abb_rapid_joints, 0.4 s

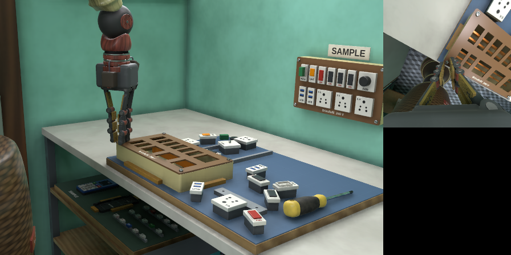R joints -36 2 39 108 0 31 159, 388 259 83, 1 0 -100, 84 -55 0, 15. Torso joints 218. Camera 304 -818 380, 24 94 -25, 97 -24 2
MoveAbsJ [-35.8,2.1,38.6,108.1,0.0,30.5,159.0], vmax, fine, tool0;
g_MoveTo 14.8;
Set_torso [217.5];

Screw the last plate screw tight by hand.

MoveAbsJ [-35.3,2.6,38.4,107.3,0.1,30.9,101.8], vmax, fine, tool0;
